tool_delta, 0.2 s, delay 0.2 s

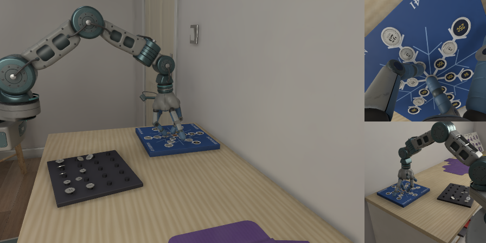R -43 361 1042, 9 99 4, 88 -10 46, 14, tips 0 -16 158, 124 0 138, 0 16 157, -124 0 138. Base. Camera 403, 1 29 96, 100 -3 0

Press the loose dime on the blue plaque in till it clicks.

R501494513500501500500t500501500i500500500m500500500r501500500 B500500500
